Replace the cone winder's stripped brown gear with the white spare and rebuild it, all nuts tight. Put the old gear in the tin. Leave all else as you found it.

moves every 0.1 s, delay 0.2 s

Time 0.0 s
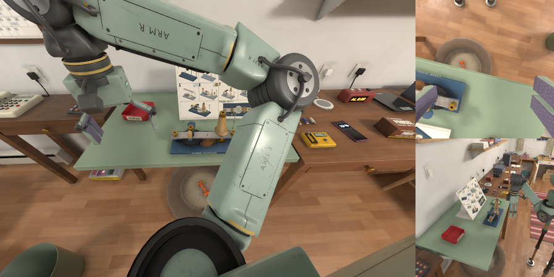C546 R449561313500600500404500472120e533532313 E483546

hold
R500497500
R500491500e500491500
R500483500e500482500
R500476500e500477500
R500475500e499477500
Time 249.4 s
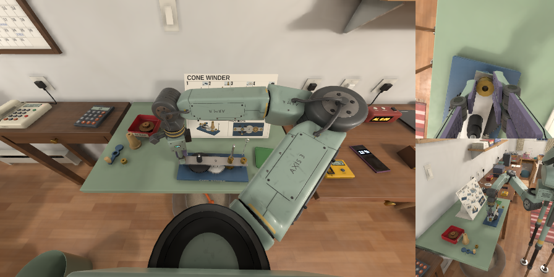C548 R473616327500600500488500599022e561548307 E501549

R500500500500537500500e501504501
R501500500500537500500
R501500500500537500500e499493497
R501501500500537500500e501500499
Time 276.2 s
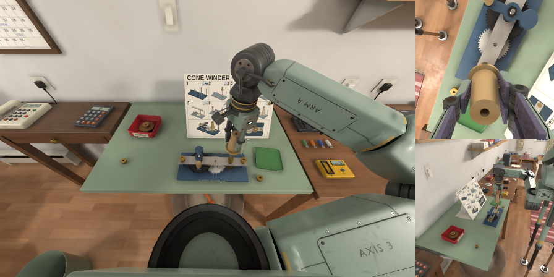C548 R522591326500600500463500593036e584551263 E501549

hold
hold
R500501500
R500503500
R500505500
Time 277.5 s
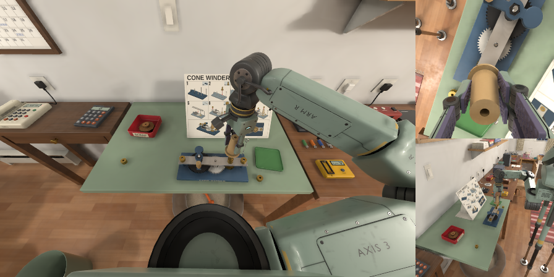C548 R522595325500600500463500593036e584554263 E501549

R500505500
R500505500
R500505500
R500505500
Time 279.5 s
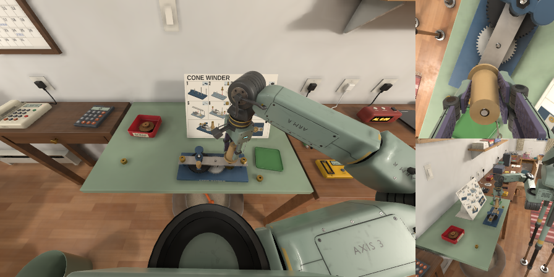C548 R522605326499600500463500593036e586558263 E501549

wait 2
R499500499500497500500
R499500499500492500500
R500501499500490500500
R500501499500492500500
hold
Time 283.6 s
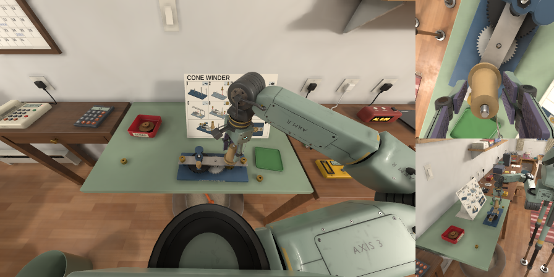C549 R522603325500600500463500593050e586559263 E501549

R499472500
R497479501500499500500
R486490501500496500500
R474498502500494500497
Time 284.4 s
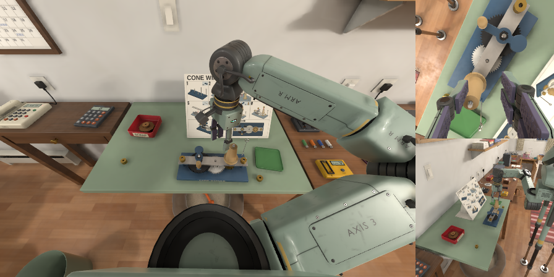C548 R508590326500600500452500588046e581549273 E501549

R441510504500485501500
R440511504500485501496
R440512504500485501500e458508555
R440513504500485501497e454515554
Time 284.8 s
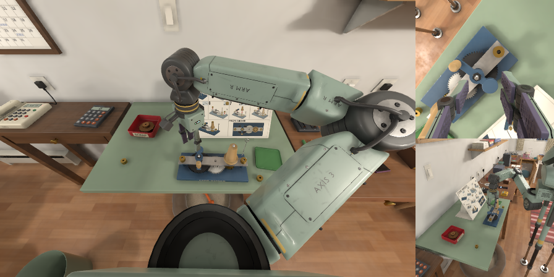C548 R482595328500600500434500575045e568543295 E501549

R440514504500486501500e450509546
R441514504501486501500e448504538
R441514504501485501500
R441516504501485501496
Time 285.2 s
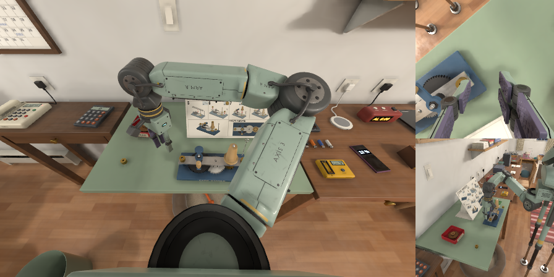C549 R456600330500600499419501559040e548546317 E501549

R441517504501486501500
R442518504501486501500
R442521505500485501500
R445524504500486501497
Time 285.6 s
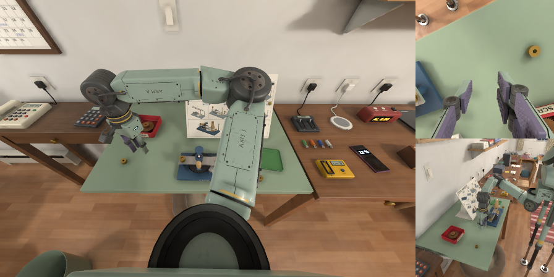C548 R430607332501600500408501540036e524548330 E501549

R455524503501489501500
R465525503501491501500
R479523503501495501500
R492519502
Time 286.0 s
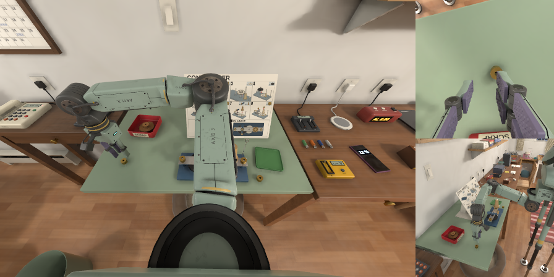C548 R409617333501600500402501522033e501554336 E501549

R499510502
R500504500
hold
hold
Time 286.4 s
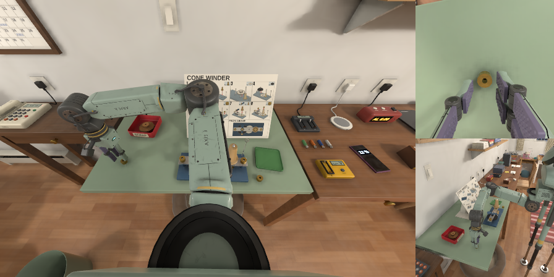C548 R405624333500600500402500519033e495559337 E501549

R501507501
R501515500
R500516500
R500512500
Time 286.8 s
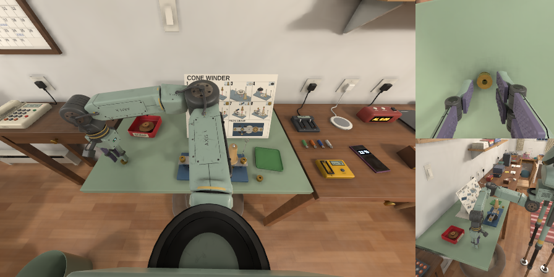C548 R405626334500600500402500519033e495559337 E501549

R500507500
hold
hold
R500500500500499500484
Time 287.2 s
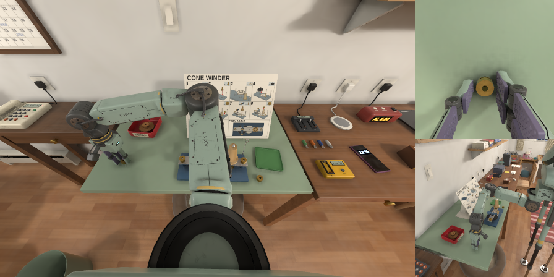C548 R405630333500600500402500519033e495562337 E501549

hold
R500500500500500500500
hold
hold
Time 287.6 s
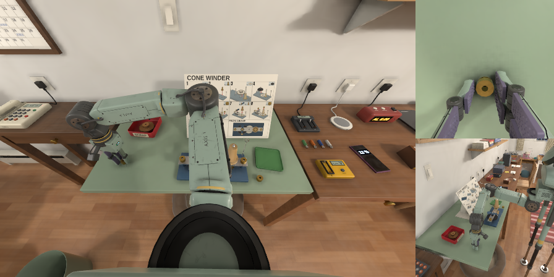C548 R405630333500600500402500518026e495562337 E501549

hold
R500500500500500500493
hold
hold
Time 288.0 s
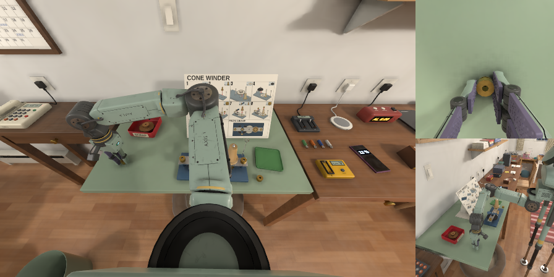C548 R405630333500600500402500519022e495562337 E501549

hold
R502491500500499500500
R506481499500498500500
R518475499500494500500
R531474498500490500500
R542475498500487500500
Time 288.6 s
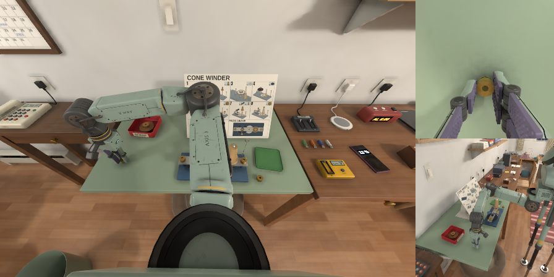C549 R406626333500600500401500517022e497560337 E501549

R550476497499485499500
R552479496499484499500
R554481496499483499500
R556483496500482499500
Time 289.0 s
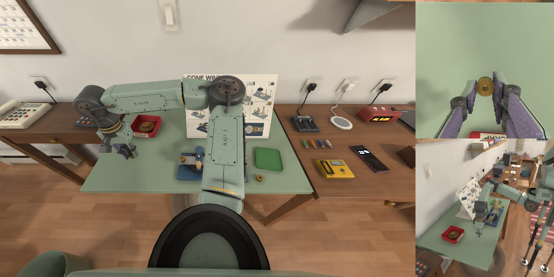C548 R423615332499600501400499499022e514555334 E501549

R555485496499482499500
R556486496499482499500
R556487496499482499500
R556489497500482499500e549504467
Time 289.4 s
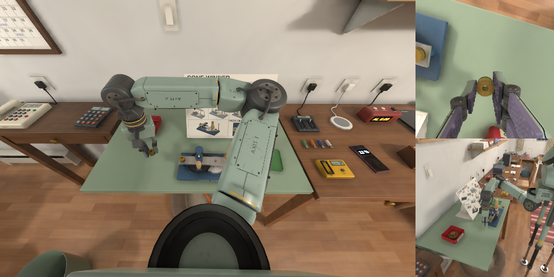C548 R447608330499600501404499473022e537555327 E501549

R555491497500482499500e547498461
R555492496500483499500e545501458
R550494496499484499500e538497457
R541499497499487499500e530499463
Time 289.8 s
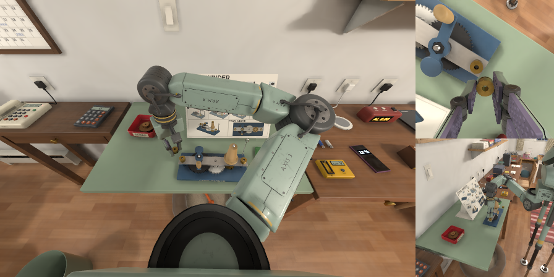C548 R471603328499600501415500448022e559557312 E501549

R529502498500491499500e519506476
R516507500500495499500e510507488
R506510500
R501507500
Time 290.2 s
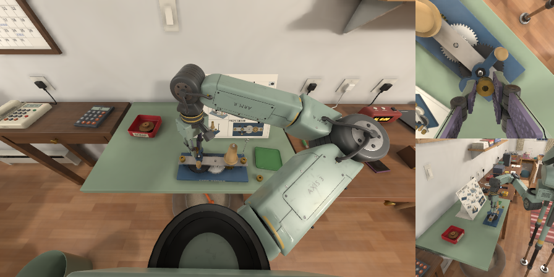C548 R489602327499600501426500433022e572558297 E501549

R500502500
hold
hold
R500501500
R500502500
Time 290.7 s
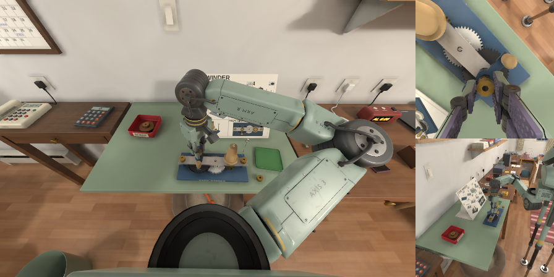C548 R490604327500600500427500432022e573560296 E501549

R500504500
R500504500
R500504500
R500503500
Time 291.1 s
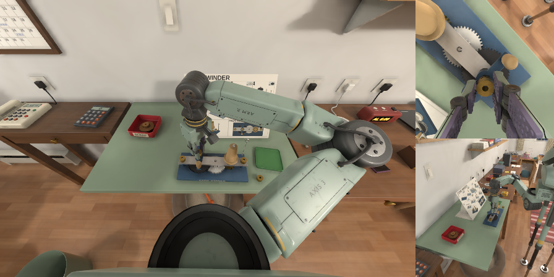C548 R490606327500600500427500432022e574560296 E501549

R500502500500510500500
R500501500500529500500
R500501500500542500500
R500501500500546500500
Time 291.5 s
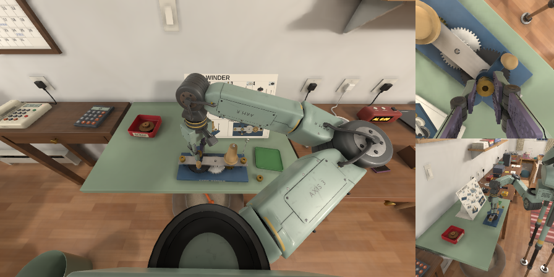C548 R490607327500600500419500441022e574560295 E501549

R500501499500547501500
R500501499500547501500
R500501500500547500500
R500501500500547500500
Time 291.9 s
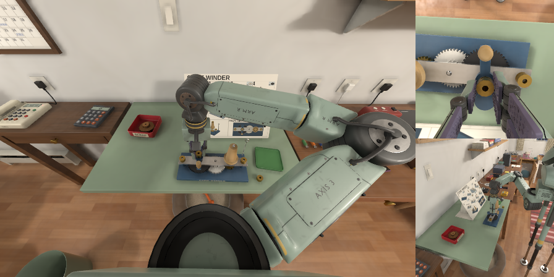C548 R490607327500600500400500506022e574552292 E501549

R500501500500547500500
R500502500500548500500
R500501500500548500500
R500501500500546500500
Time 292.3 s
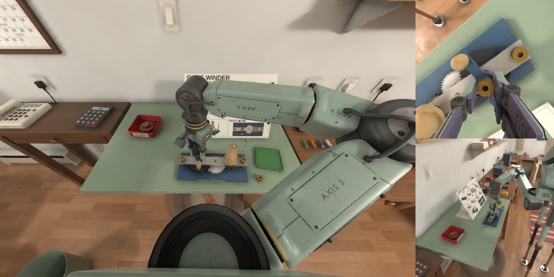C548 R490608327500600500428500570022e572543288 E501549

R500502500500547500500
R500501500501547500500
R500501500500547500500
R500501500500548500500e491483493
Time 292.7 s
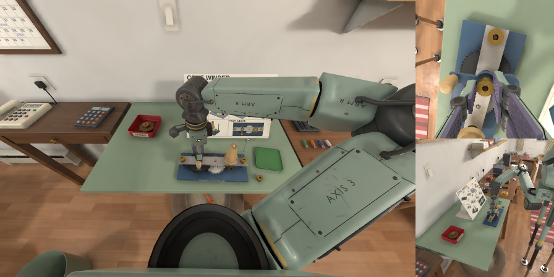C548 R490608327500600500490500600022e569534284 E501549

R500502500500547500500e496493498
R500501500500547500500e498498500
R500501500500546500500e499500501
R500501500500548500500e500502501
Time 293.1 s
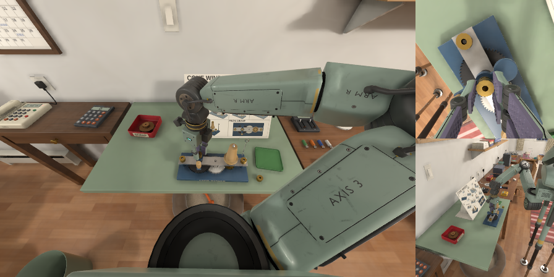C548 R490608327499600500557500582022e566527281 E501549

R500501500500548500500e499501501
R500501501500546500500e499501502
R500501501500547500500e500501502
R500501501500547500500e499499501
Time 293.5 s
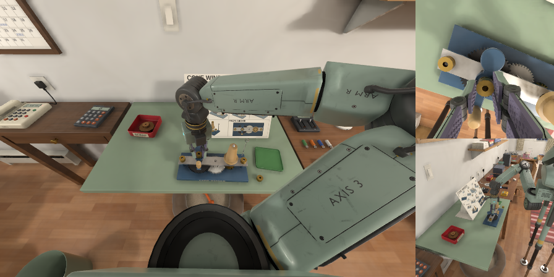C548 R490608327500600500597500524022e566527281 E501549

R500501500500548500500e499500501
R500501500500547500500e500501501
R500501500500547500500e500502501
R500501500500547500500e499501501
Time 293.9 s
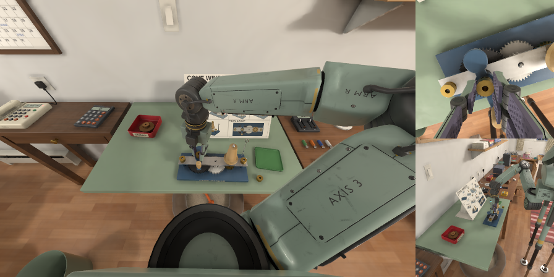C548 R490609327500600500590500456022e566527281 E501549

R500501500500547500500e500501501
R500501500500547500500e500501501
R500501500500546500500e500501501
R500501500500534500500e501501501
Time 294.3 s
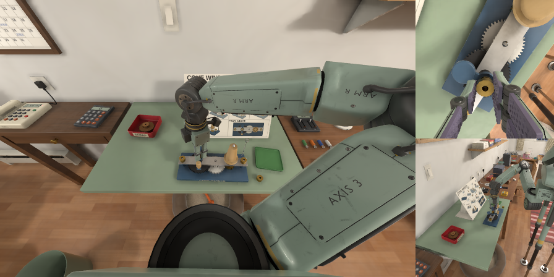C548 R490608327500600500540500408022e566527281 E501549

R500501500500514500500
hold
hold
R500500500500500500500
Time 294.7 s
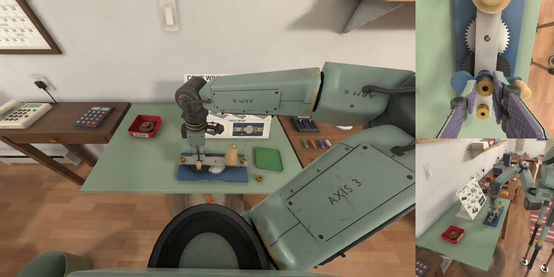C548 R490609327500600500501500400022e566527282 E501549

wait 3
R500501500500499500511e503505503
R500501500500495500500e508515507
R500501500500479500500e512527512
R500500500500461500500
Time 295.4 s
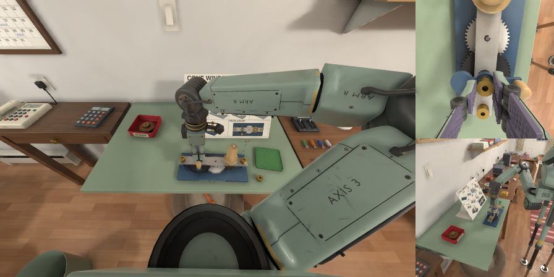C548 R490609327500600500503500400024e566528282 E501549

R500500500500450500500
R500500500500444500500
R500500500500442500500e507532513
R500500500500441500500
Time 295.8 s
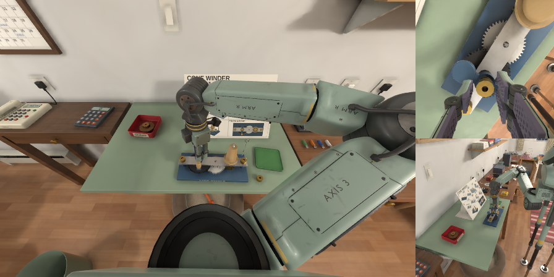C548 R490609327500600500558501418033e571539286 E501549

R500501501500442499500
R499500500500442499500e501516509
R499500500500441500500
R500500499500441500500
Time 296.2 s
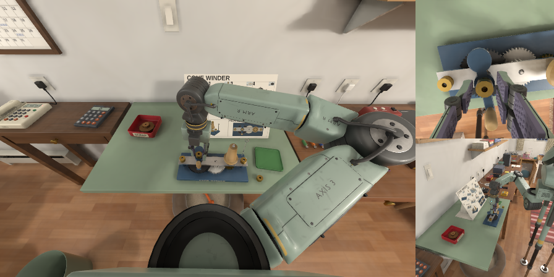C548 R490609327500600500600500493033e574552292 E501549

R500501500500442500500
R500500500500441500500e500516506
R500500500500442500500e499501501
R500500500500442499500e499497501
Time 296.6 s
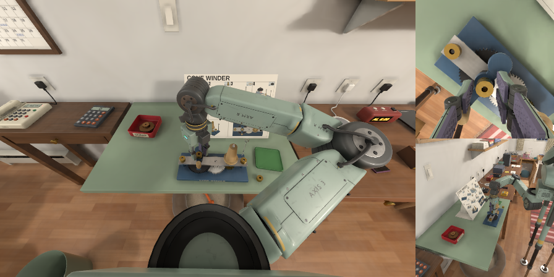C548 R490609327499600500569500573033e574561295 E501549

R500500500500441499500e500497500
R500500500500440500500e500501500
R500500500500440500500e501499499
R500500500500441500500e500500500
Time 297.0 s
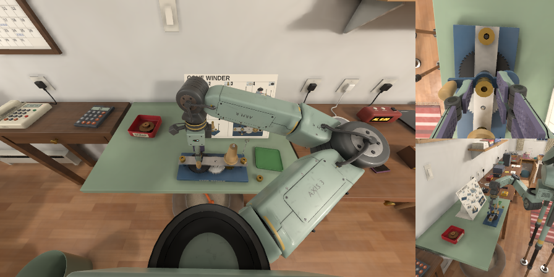C548 R490609327500600500488500599033e574561296 E501549

R500500500500441500500e501499499
R500500500500441500500e500501500
R501500500500441500500e500499499
R500500500500441500500e501502500
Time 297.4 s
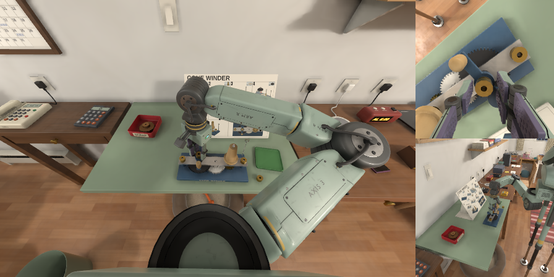C548 R490609327500600500416500554033e574562295 E501549

R500499500500442500500e500499500
R500500499500442500500e500501500
R500500500500442500500
R500500500500440500483
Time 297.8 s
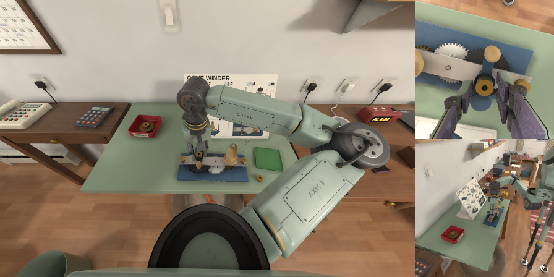C548 R490609327500600500405500470033e574562295 E501549

R500500500500457500500
R500500500500481499500
hold
R500500500500501500500
